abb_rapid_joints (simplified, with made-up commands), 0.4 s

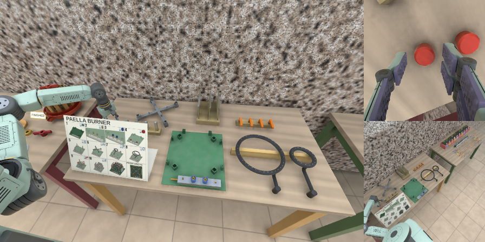R joints -45 111 98 101 71 79 69, 733 -43 50, 0 0 -100, -86 52 0, 48. Torso joints 612. Base. Camera 97 -599 785, 68 12 -72, 15 -99 -3
MoveAbsJ [-45.4,110.8,97.9,100.9,71.0,78.8,68.8], v10, fine, tool0;
g_MoveTo 47.5;
Set_torso [612.3];
Set_base [0.0,0.0,0.0];

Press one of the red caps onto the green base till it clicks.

MoveAbsJ [-45.5,106.7,98.2,100.8,74.7,79.3,68.4], v80, fine, tool0;
g_MoveTo 7.6;
